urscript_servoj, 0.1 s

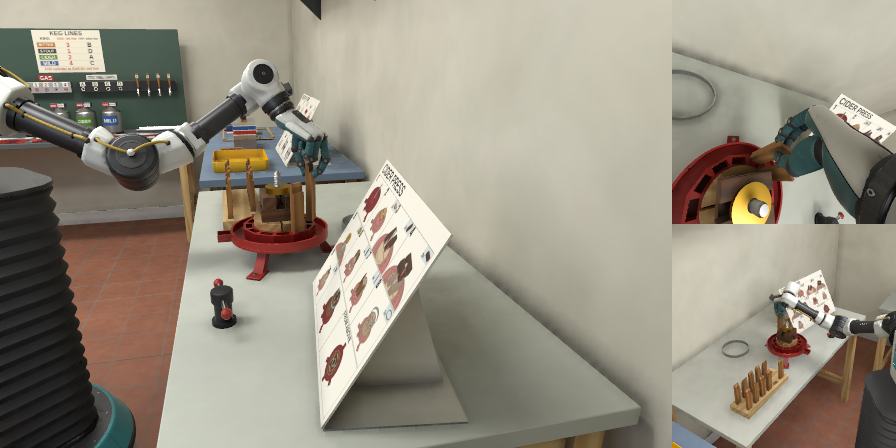R joints 46 48 73 9 -95 46, 490 -657 212, 1 0 -100, 35 -94 0, 10, tips 15 34 124, 24 58 125, 6 58 125, -10 43 56, -22 42 51. Torso joints 291. Base. Camera -319 -1346 454, 75 57 -33, 61 -80 0
servoj([0.8081, 0.8293, 1.2813, 0.1609, -1.6610, 0.8071])
rq_move(229)
set_thumb([0.015, 0.034, 0.124])
set_index([0.024, 0.058, 0.125])
set_middle([0.006, 0.058, 0.125])
set_ring([-0.010, 0.043, 0.056])
set_little([-0.022, 0.042, 0.051])
set_torso([0.291])
set_base([0.000, 0.000, 0.0000])

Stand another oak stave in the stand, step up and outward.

servoj([0.7667, 0.8437, 1.2995, 0.1823, -1.6590, 0.8337])
rq_move(255)
set_thumb([0.016, 0.044, 0.120])
set_index([0.023, 0.053, 0.123])
set_middle([0.006, 0.054, 0.122])
set_ring([-0.011, 0.042, 0.056])
